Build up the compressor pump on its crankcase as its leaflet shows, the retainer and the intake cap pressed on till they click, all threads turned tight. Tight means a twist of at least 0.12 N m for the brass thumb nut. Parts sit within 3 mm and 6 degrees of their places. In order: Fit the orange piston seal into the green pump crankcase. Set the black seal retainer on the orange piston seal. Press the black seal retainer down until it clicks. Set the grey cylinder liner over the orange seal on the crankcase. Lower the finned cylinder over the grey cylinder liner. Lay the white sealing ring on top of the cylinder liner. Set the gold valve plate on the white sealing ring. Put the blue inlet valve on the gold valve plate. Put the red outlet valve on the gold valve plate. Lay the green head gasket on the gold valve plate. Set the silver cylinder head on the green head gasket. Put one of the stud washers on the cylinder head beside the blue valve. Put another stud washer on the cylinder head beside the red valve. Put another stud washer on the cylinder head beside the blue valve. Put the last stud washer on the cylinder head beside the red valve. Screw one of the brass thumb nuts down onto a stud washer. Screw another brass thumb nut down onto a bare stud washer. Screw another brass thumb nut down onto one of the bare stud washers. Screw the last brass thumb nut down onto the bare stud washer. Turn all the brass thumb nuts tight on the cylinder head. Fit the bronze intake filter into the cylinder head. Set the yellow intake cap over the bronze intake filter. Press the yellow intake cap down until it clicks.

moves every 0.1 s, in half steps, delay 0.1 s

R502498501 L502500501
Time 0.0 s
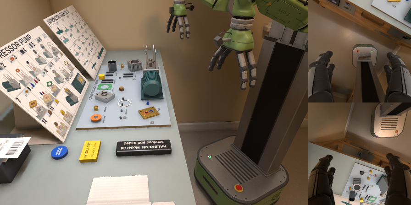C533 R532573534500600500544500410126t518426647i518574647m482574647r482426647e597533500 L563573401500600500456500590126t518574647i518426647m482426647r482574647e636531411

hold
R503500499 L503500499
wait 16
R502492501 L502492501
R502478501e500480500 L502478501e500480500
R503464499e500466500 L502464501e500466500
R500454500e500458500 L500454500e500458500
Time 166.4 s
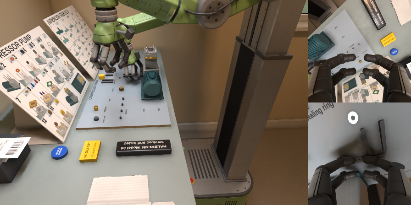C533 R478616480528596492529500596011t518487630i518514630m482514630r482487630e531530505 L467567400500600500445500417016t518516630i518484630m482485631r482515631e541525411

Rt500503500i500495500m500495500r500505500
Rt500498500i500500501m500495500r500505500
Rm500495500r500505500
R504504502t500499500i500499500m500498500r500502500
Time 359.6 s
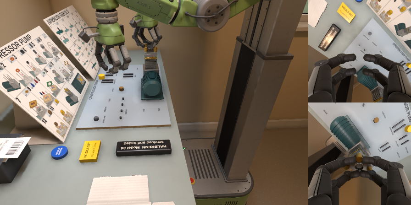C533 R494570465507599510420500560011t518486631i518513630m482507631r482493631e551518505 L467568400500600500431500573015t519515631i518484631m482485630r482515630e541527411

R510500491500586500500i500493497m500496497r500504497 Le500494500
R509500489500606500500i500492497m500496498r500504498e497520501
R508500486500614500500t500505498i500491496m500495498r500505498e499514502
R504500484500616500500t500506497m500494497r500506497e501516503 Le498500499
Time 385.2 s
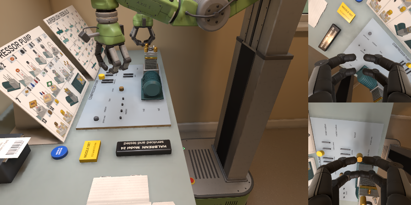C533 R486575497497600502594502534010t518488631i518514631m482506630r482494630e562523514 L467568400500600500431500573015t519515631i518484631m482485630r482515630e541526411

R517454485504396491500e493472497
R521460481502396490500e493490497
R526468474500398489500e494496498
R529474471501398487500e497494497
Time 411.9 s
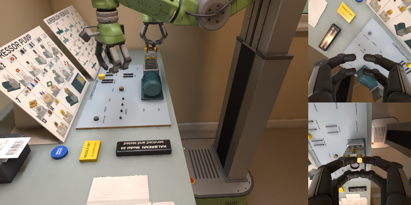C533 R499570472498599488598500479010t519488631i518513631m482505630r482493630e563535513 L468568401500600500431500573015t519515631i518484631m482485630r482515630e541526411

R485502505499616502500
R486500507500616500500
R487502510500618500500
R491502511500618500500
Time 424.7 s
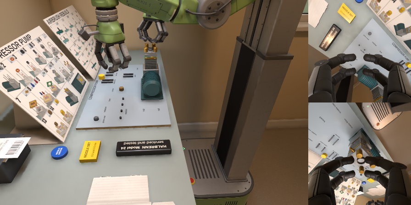C533 R496569471484596478582500442021t519482630i518518631m482518631r482482631e574525519 L467567400500600500431500573015t519515631i518484631m482485630r482515630e541525411

R502506501
hold
hold
hold
hold
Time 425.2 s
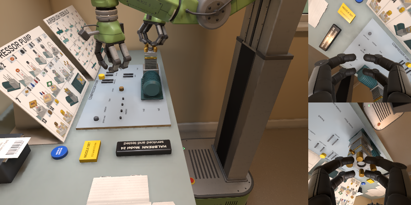C533 R496570471484596478582500443021t519482630i518518631m482518631r482482631e574526519 L467567400500600500431500573015t519515631i518484631m482485630r482515630e541525411

hold
R502502501
R502504501
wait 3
R504494502e496516498
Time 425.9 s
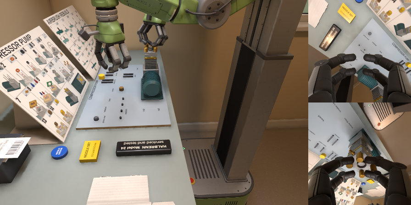C533 R496571471484596478582500443021t519482630i518518631m482518631r482482631e574526519 L467567400500600500431500573015t519515631i518484631m482485630r482515630e541525411

R504484502
R504476502
R504474502
R504494502e496504498
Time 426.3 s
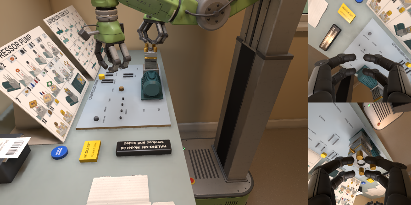C533 R497567472484596477582500442021t519482630i518518631m482518631r482482631e574527519 L467567400500600500431500573015t519515631i518484631m482485630r482515630e541525411

R504514502
R502524501
R502520501
R502512501
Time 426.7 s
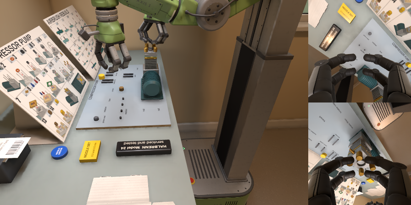C533 R497570472484596478582500443021t519482630i518518631m482518631r482482631e574529519 L467567400500600500431500573015t519515631i518484631m482485630r482515630e541526411

hold
hold
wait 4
R502496501
hold
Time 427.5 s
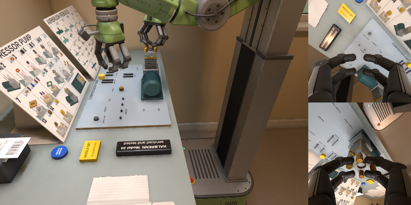C533 R497571472484596478582500443021t519482630i518518631m482518631r482482631e574529519 L467567400500600500431500573015t519515631i518484631m482485630r482515630e541526411

R502496501
hold
hold
R503500499t500502501i500498500m500498500r500502500
R503500499500502500500t500505501i500495500m500495500r500505500
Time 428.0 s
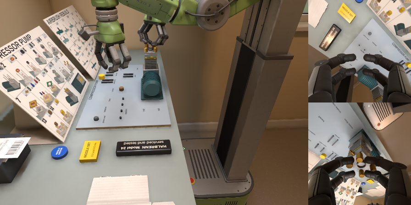C533 R497571472484596478582500442020t519482630i518518631m482518631r482482631e574529519 L467567400500600500431500573015t519515631i518484631m482485630r482515630e541526411

Rm500495500r500505500
Rt500504500i500495500m500495500r500505500
Rt500498499i500495500m500495500r500505500
R502498501500502500500i500500499m500495500r500505500
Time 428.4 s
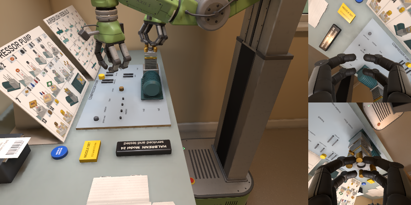C533 R497571472484596478581500442013t519485631i518514631m482512631r482488631e574529519 L467567400500600500431500573015t519515631i518484631m482485630r482515630e541526411

Ri500500499m500495500r500505500
R500498500500506500500m500495500r500505500
R499500502500522500500m500495500r500505500
R496500505500542500500t500509496i500488494m500490493r500510493
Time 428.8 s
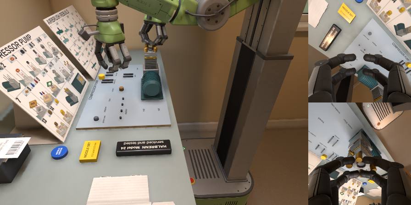C533 R497570472482596479577500436015t519483630i518514630m482507631r482493631e574529519 L467567400500600500431500573015t519515631i518484631m482485630r482515630e541526411

R495498507500552500500t500516491i500478486m500481484r500519484
R497498507500556500500t500520488i500472479m500475477r500525477
R497500507499556502500r500525479
R499500508500554500500i500471479m500475480
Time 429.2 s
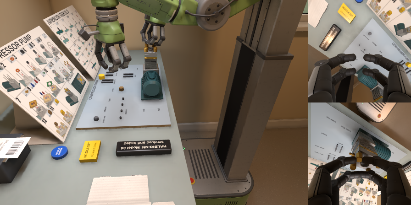C533 R495570473475596487547500412010t520487629i518513630m482505629r482495628e574531520 L467567400500600500431500573015t519515631i518484631m482485630r482515630e541526411

R501500509500554500500
R501500509500556500500i500471478
R501500509500556500500
R502502510500556500500
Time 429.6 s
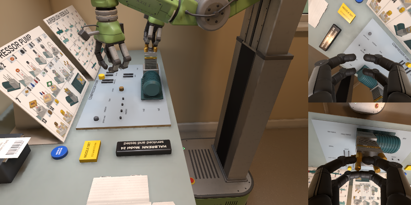C533 R495570475473596498509500400010t520487630i518513631m482505629r482495629e572532520 L467567400500600500431500573015t519515631i518484631m482485630r482515630e541526411

R503500508500556500500
R503500508500556500500
R505500509500554500500
R505500509499556502500
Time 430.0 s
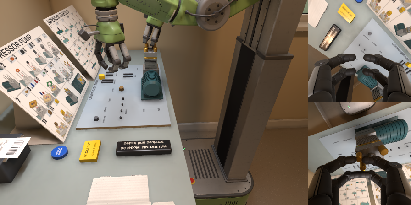C533 R495570477474596509470500405010t520487630i518513631m482505629r482495629e569532518 L467567400500600500431500573015t519515631i518484631m482485630r482515630e541526411

R505500509499556502500
R508502508500556500500
R508502508500556500500e484492487
R508502508500552500500e486492488
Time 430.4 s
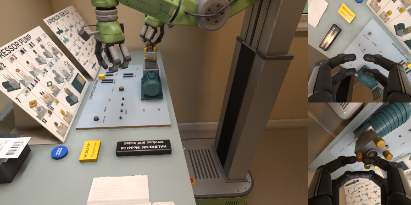C533 R496570479479596518435500424010t520487630i518513631m482505629r482495629e566532515 L467567400500600500431500573015t519515631i518484631m482485630r482515630e541526411

R507502505500532500500e490496492
R504500502500512500500e497500497
hold
hold
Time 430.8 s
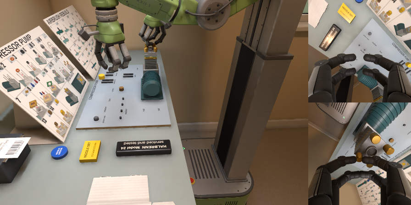C533 R496570479482596521425500434010t520487630i518513631m482505629r482495629e564531514 L467567400500600500431500573015t519515631i518484631m482485630r482515630e541525411

R504500502500502500500t499510494i501483490m500486491r500514491
Rt500499500i500499500m500499500r500501500
Ri500501500m500501500r500499500
R502498501500502500500t500498500i500502500m500501500r500499500
R501488503t500497500i500502500m500501499r500499499
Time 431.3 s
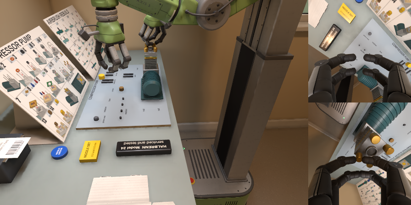C533 R496570479482596521424500435012t520486630i518514631m482507630r482493630e564531514 L467567400500600500431500573015t519515631i518484631m482485630r482515630e541525411

R500478500500494500500t500497500i500503500m500502499r500498499
R499474493499476497500t500496500i500504500m500509500r500491500
R494476482497454492500t499498500m500510501r500490501
R490484472496426488500t499500501
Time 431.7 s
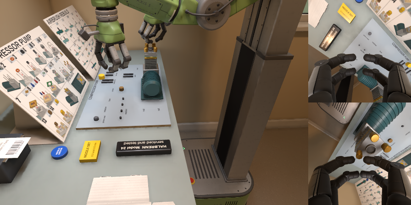C533 R496566478482597518432501427019t520482630i518517631m482511629r482488629e564529514 L467567400500600500431500573015t519515631i518484631m482485630r482515630e541525411

R487494464495404487500r500496501
R485500459493392491500
R485500459492390494500
R485498459491390501500
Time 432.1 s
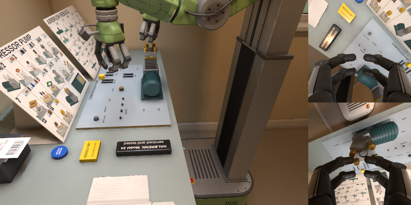C533 R493565470483598502494501400020t519482631i518518631m482517630r482483630e562528512 L467567400500600500431500573015t519515631i518484631m482485630r482515630e541525411

R485498459491390507500
R486498460493394512500
R487500462494404515500m500501500
R493510475494434510500
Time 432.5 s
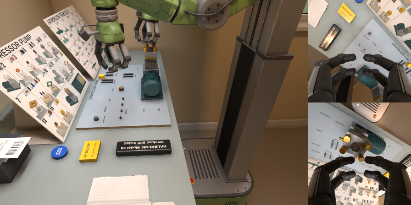C533 R489565461484597484566498424020t519482631i518518631m482517630r482483630e560528512 L467567400500600500431500573015t519515631i518484631m482485630r482515630e541525411

R496520488495464507500
R501524498
R502522501
R502514501
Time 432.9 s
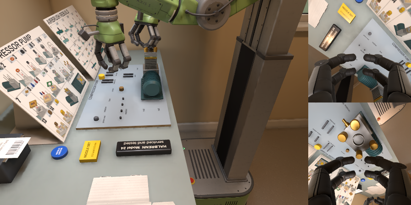C533 R489569458485596477582499442020t519482631i518518631m482518630r482483630e561530512 L467567400500600500431500573015t519515631i518484631m482485630r482515630e541525411

hold
hold
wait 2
R503498503t500505499i500495499m500495500r500504500
hold
